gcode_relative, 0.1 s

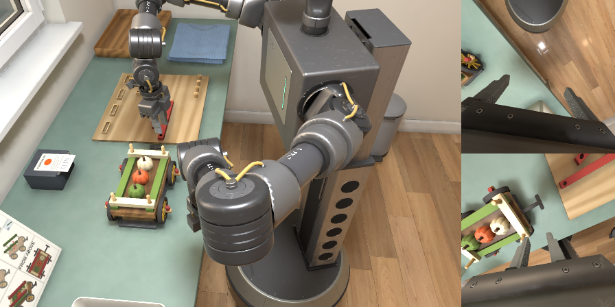R 460 -122 955, -7 2 -100, -49 -87 1, 33. L 364 299 940, 0 0 -100, -41 91 -1, 110. Base. Camera 394 807 1761, -12 -68 -72, -99 17 0

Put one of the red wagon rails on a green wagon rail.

T1 G91 G1 X-1.4 Y-24.0 Z-6.3 A-0.5 B-0.4 C-7.0 S34.1
